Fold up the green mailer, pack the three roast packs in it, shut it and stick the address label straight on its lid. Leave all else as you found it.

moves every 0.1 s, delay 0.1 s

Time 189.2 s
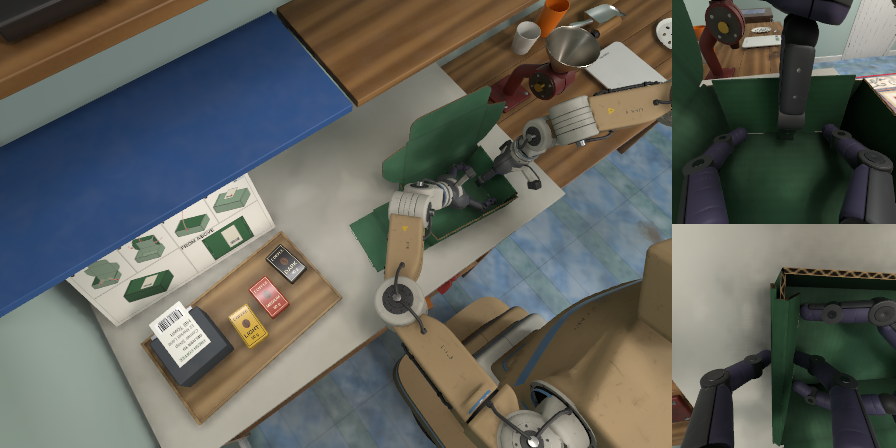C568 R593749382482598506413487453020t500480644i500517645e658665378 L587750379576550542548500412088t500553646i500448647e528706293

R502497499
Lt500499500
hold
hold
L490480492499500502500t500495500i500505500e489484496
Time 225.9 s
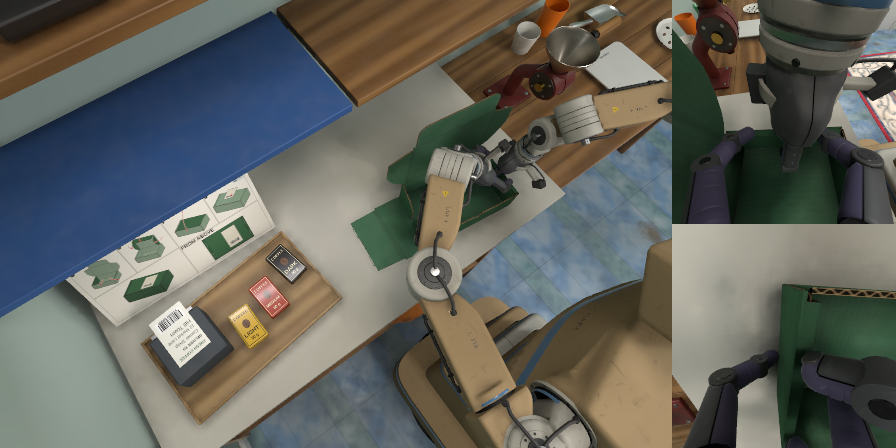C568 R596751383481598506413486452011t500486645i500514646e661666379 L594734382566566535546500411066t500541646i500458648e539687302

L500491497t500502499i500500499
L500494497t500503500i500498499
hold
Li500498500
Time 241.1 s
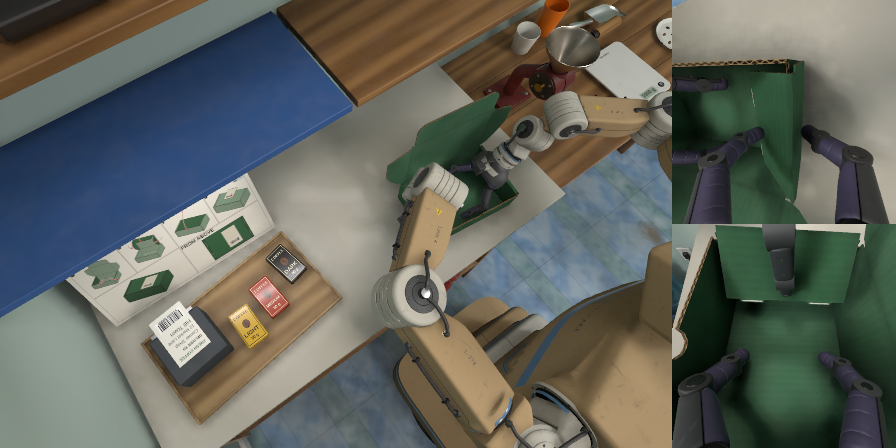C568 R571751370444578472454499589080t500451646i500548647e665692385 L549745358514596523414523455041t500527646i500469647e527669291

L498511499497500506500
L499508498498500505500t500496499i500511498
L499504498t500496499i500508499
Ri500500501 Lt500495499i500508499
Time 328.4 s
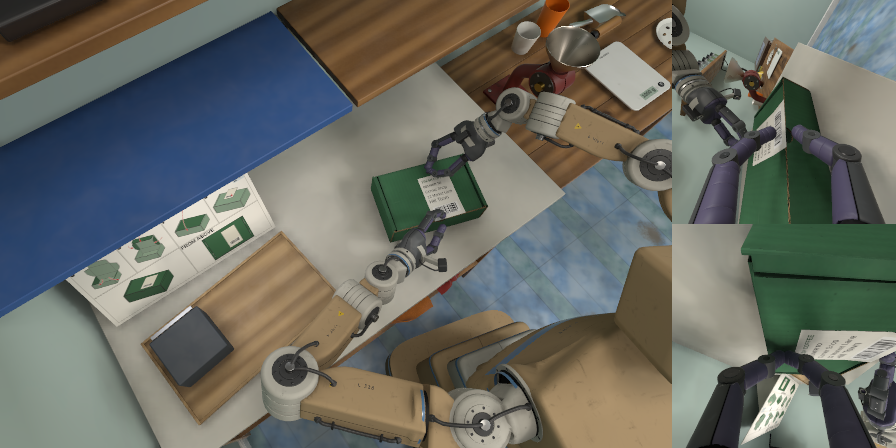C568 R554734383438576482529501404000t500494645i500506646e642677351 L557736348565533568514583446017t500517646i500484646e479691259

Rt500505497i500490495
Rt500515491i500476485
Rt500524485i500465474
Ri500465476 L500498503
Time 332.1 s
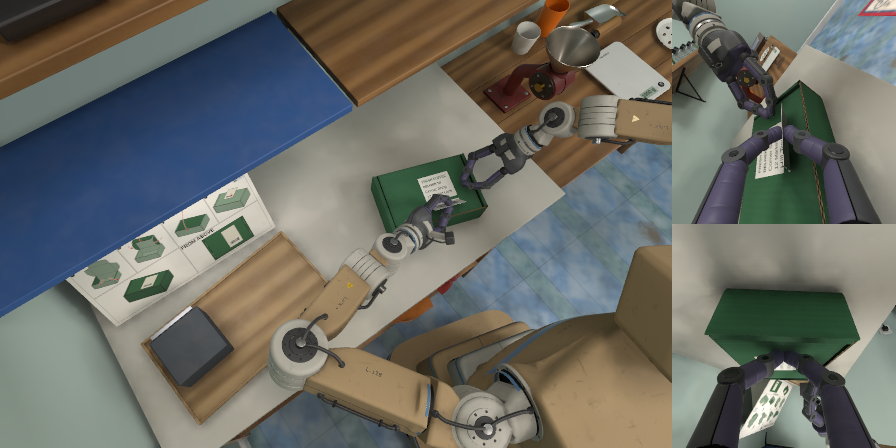C568 R574734374438576483527500404000t500493645i500506646e669665359 L561732356567541562518572433000t500507646i500493646e482684269

Rt500506497i500489495
hold
Rt500506498
L500496502498500499500t500497498i500505498
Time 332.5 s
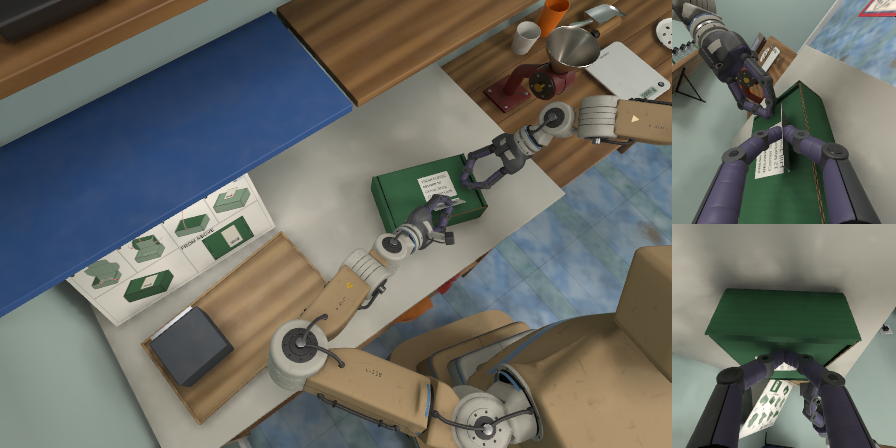C568 R574735375438576483527500404000t500493644i500505646e669665359 L561732356567541562518572433000t500506646i500493646e482684269

L499493504496500499500t500498499i500504499
Rt500507498i500489496 L499491504496500499500i500504498
L499491505496500499500
L499490505495500499500
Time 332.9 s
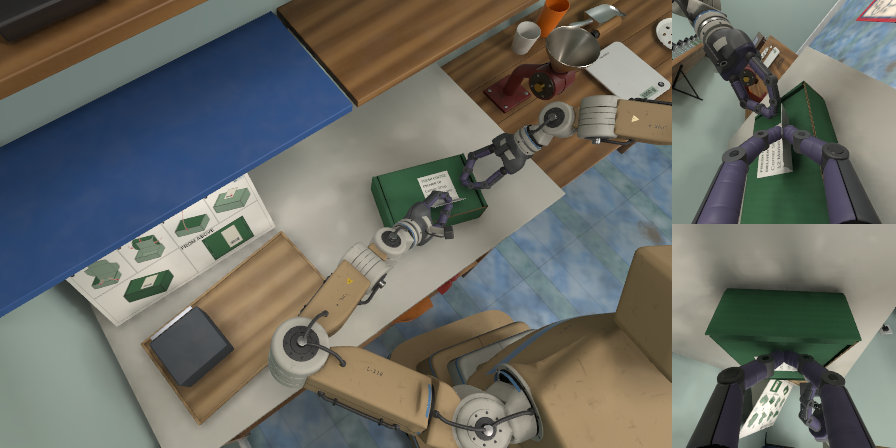C568 R574734375437576483527500404000t500494645i500505646e669665359 L560729358568543560519568429000t500507646i500493646e482682271

Ri500489495 L499490505496500499500
L499489505498500500500
L500489505499500500500
L500489505
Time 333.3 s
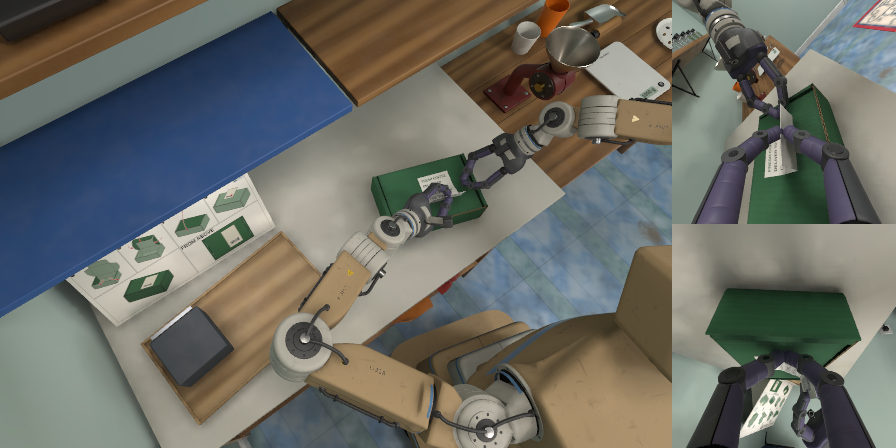C568 R574734375437576483527500404000t500494645i500505646e669665359 L559725360568545558520564426000t500507646i500492647e483679272

L500491504
L500494503
hold
hold
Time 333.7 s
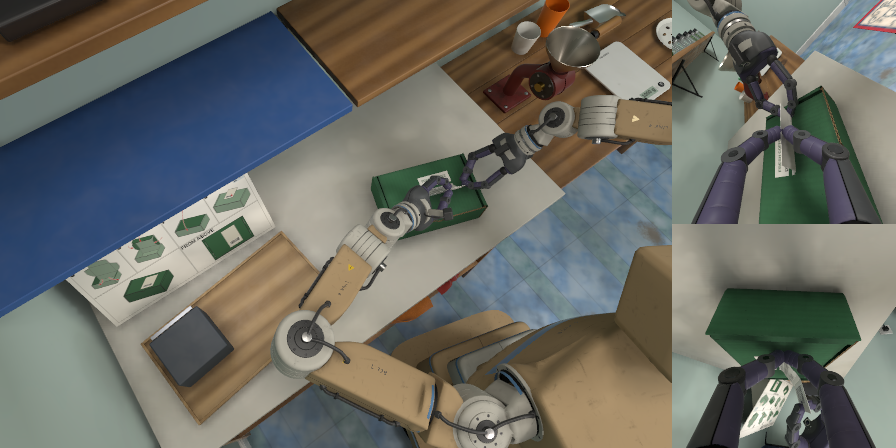C568 R574734375437576483527500404000t500494645i500505646e669665359 L559723362568545558520564426000t500507646i500492646e484678273

hold
hold
L501499499
hold
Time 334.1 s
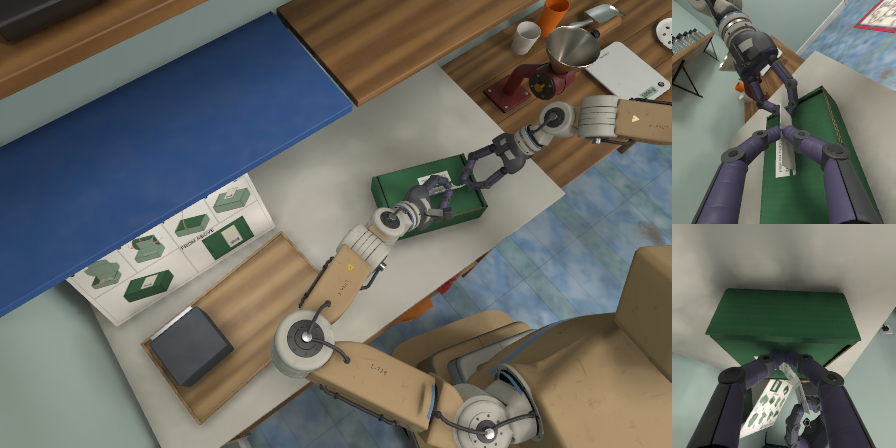C568 R574734375437576483527500404000t500494645i500505646e669665359 L559723362568545558520564426000t500507646i500492646e484678273

L501500499
hold
hold
hold
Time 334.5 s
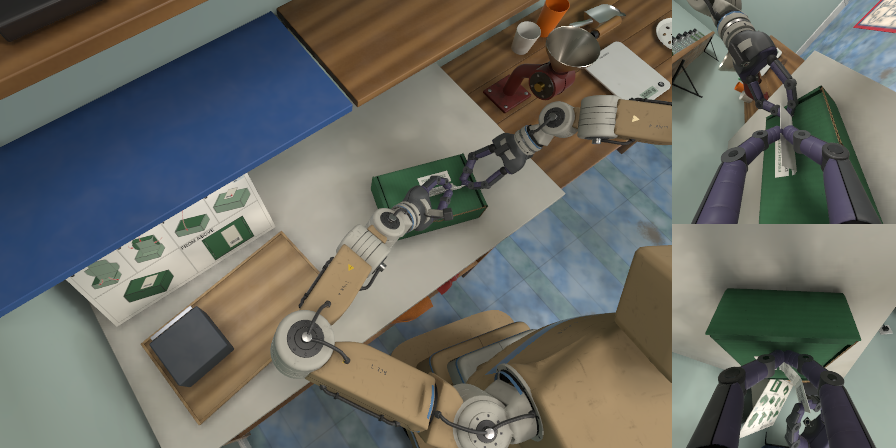C568 R574734375437576483527500404000t500494645i500505646e669665359 L559723362568545558520564426000t500507646i500492646e484678273

L500494502501500500500
L499490504502500501500
L499489504504500502500e502494502
L500487503507500502500t500495498e501495500
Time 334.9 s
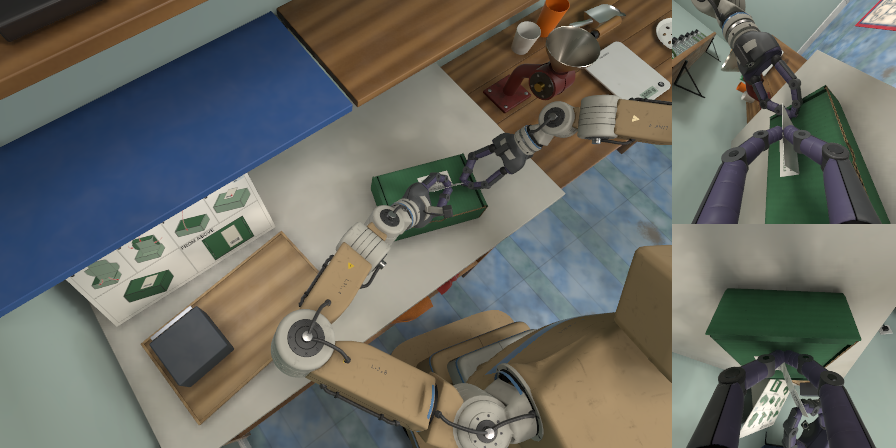C568 R574734375437576483527500404000t500494645i500505646e669665359 L558721363568544559520566427000t500507646i500493646e484678273

L500488503509500502500t500497498i500503499
L499488503511500503500
L499488501512500503500
L499489500512500503500t500497499
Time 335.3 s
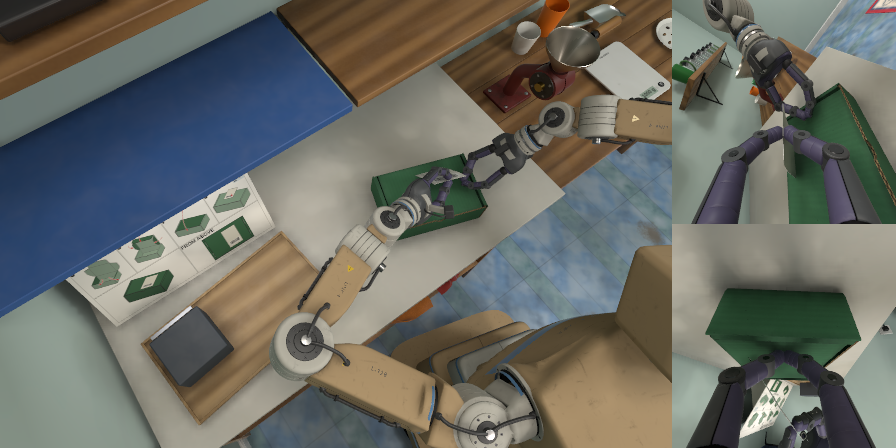C568 R574734375437576483527500404000t500494645i500505646e669665359 L558716365566538565517576438000t500507645i500493646e484677271

L500491499511500503500
L500493498510500503500
hold
hold
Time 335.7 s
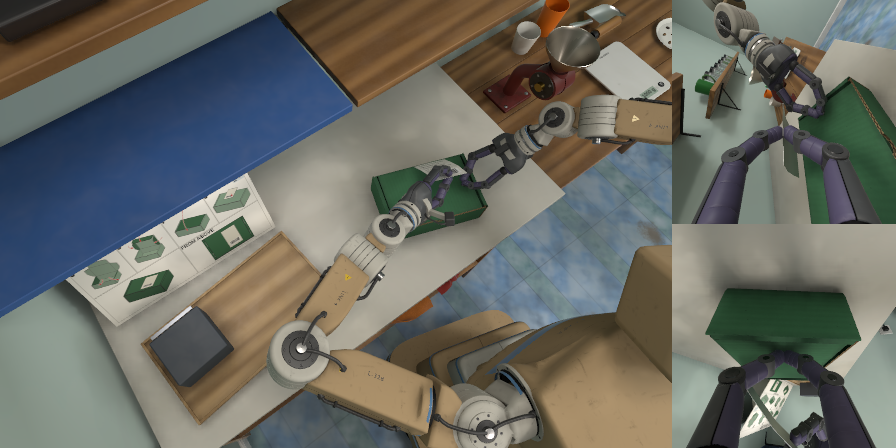C568 R574734375438576483527500404000t500494645i500505646e669665359 L557713365565531570513586450000t500507646i500493646e482679268

hold
R502496499500499499500 L502507501500498500500
R502489501500498499500t500503499i500494497 L503514502
R500483507500498500500t500496500i500503499 L502513501500498500500
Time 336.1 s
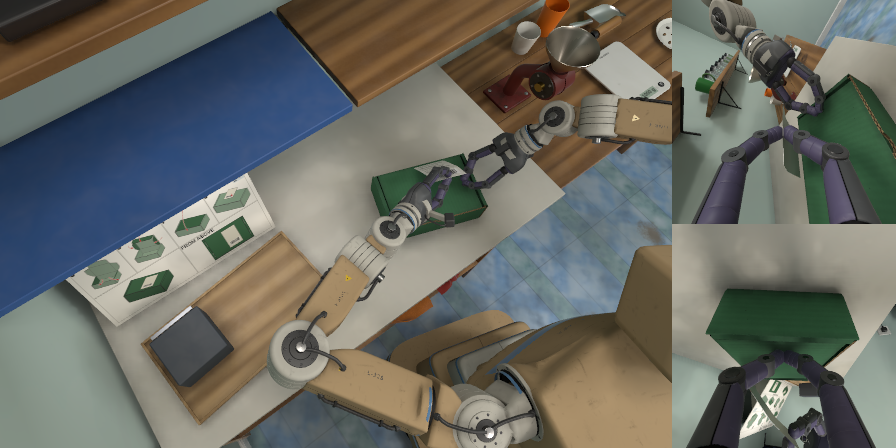C568 R575733375438577482528500404000t500493646i500505646e668664358 L557716365563531571514586450000t500507646i500493646e482681269

R499482512t500492500i500509500 L501510499
R498484515t500492500i500509500 L501508498
R496487517i500507501 L502507498499500500500
R495491515 L503506497497500499500
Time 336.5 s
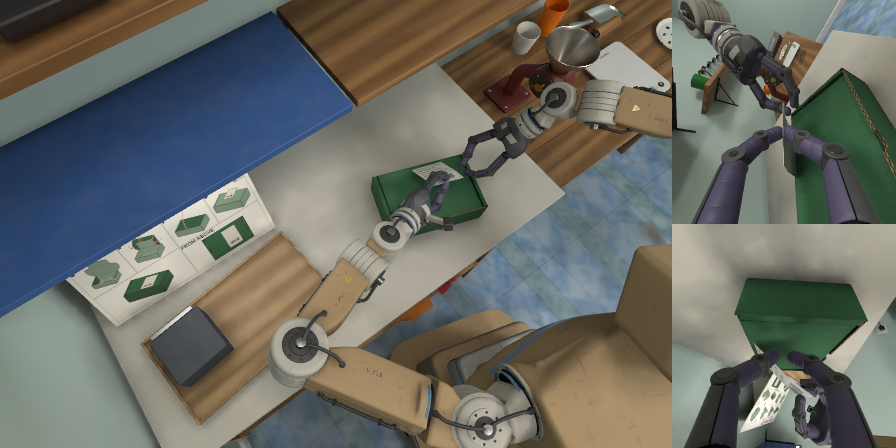C568 R573726382439577481529500404012t500485646i500514646e664663357 L557720365563531571515585450000t500507646i500493646e482683270

R493495511 L503507495495500498500e502498504
R489499505 L503509493493500498500
R486501500 L503511493492500498500
R482504496 L502511494489500497500
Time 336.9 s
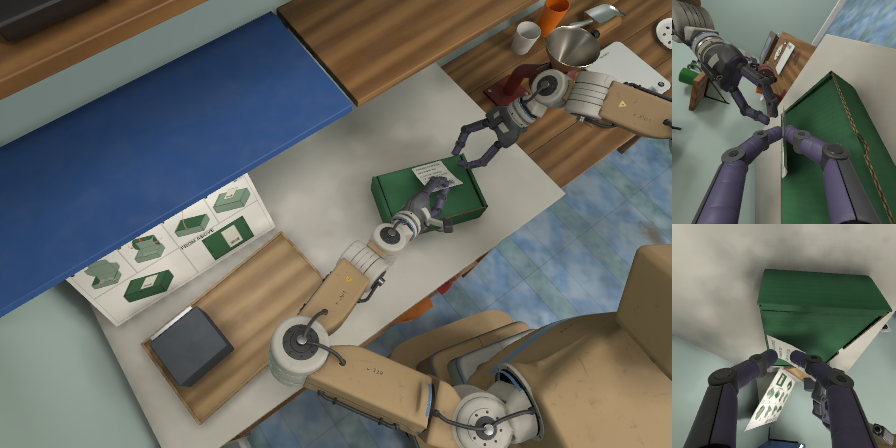C568 R569726385439577481529500404013t500485646i500515647e658665356 L558724363563535569517580443000t500507646i500493646e482682270

R479505493 L502510496485501496500
R479506492 L502508498483500495500
R481506492 L502507499483500495500
R485506493 L502507499484500495500
